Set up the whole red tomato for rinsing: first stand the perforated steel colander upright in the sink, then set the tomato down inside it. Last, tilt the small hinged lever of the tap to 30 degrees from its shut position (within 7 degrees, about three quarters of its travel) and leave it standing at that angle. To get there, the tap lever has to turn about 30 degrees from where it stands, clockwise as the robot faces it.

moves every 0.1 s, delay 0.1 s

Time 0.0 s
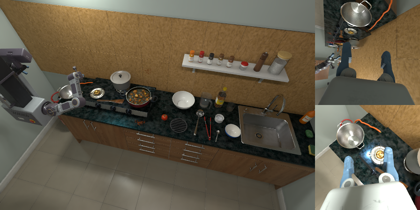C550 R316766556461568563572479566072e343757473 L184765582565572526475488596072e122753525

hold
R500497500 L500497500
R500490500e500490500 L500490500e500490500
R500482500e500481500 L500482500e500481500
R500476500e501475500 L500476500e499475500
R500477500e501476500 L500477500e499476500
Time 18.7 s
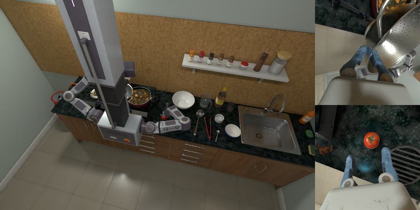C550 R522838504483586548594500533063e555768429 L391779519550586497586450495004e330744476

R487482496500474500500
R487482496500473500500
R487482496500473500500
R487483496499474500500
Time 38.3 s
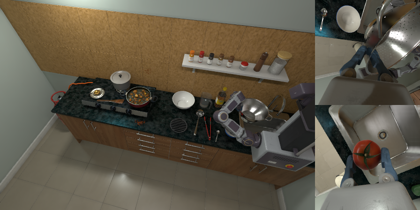C550 R798823452456587524548500588059e840760385 L678779472550586497586450494004e617744429

B509500500
B508499501
B507499501
B506499500
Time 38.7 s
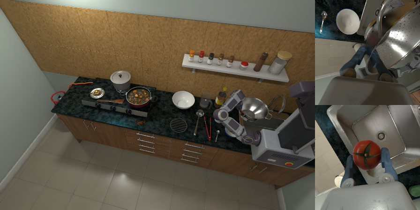C550 R799823456456587524548500588059e841760389 L679779476550586497586450494004e618744433

B504500500
hold
hold
B502500500
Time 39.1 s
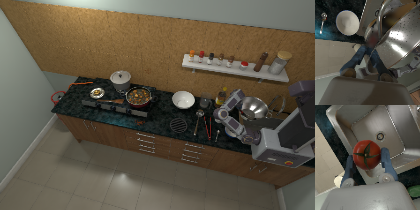C550 R799823457456587524548500588059e841760390 L679779477550586497586450494004e618744434

B504499500
B505499500
B506499500
B508500500
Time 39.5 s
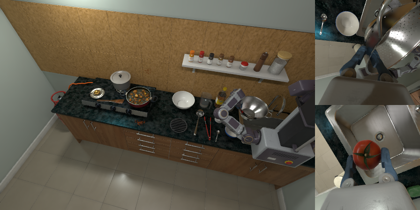C550 R800823459456587524548500588059e842760391 L680779479550586497586450494004e619744436

B509500500
B510500501
B511499501
B511499500
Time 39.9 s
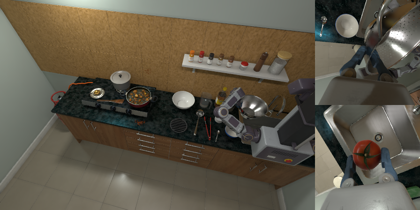C550 R801823463456587524548500588059e843760396 L681779483550586497586450495004e620744440

B511499500
B510499500
B509499501
B509499500
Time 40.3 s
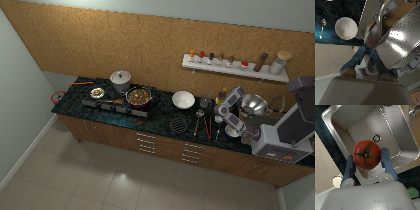C550 R802823467456587524548500588059e844760399 L682779486550586497586450495004e621744443

B508500500
B506500500
B504500501
B503500500
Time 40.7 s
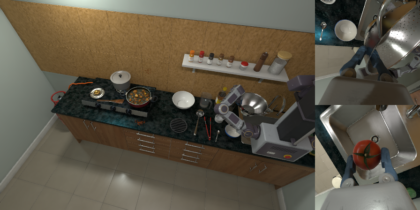C550 R803823470456587524548500588059e845760402 L683779489550586497586450495004e622744446

hold
hold
hold
R500500500
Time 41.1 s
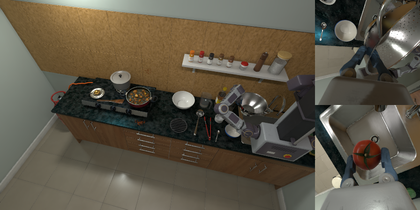C550 R803823470456587524548500588059e845760403 L683779490550586497586450495004e622744447

hold
L501502499
L505507497
L510517494
L517529491
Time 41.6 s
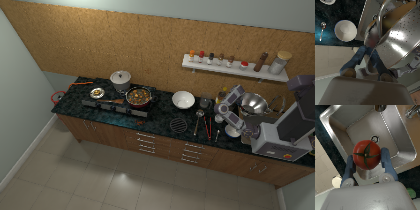C550 R803823470456587524548500588059e845760403 L683780489550586497586450495004e622745447

L524540486
L530550483e495524510
L534555480e500521513
L535558479e504516516
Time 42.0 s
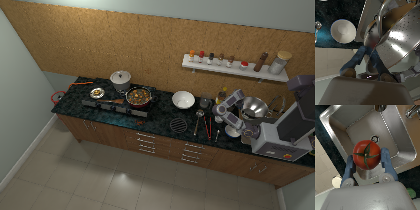C550 R803823470456587524548500588059e845760403 L691794485550587498587450495004e620751450

L535558479
L535558478
L535558479
L535558479
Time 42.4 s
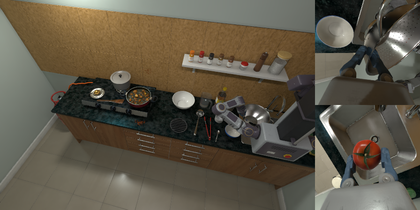C550 R803823470456587524548500588059e845759403 L703813479550587498587450495004e624753457

L536557481
L537555485
L540551491
L542548497
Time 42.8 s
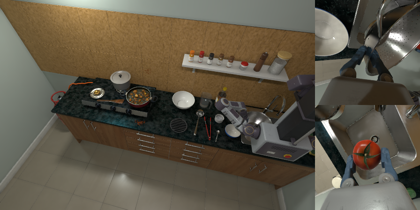C550 R803823470457587524548500588059e845759403 L713830474550587498586450495004e633754468

L544545503
L546543506e555530529
L547541508e554533523
L547541509e554535517
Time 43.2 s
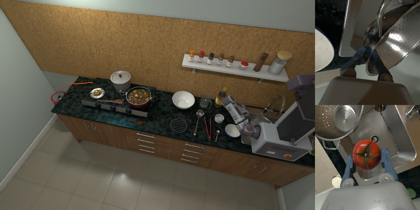C550 R803823470457587524548500588059e845760403 L728847474550587497587450495004e656763482

L547540510500500498500e551537513
Re500497499 L546540510e549536508
L545538509e546535503
L544538508e544535499
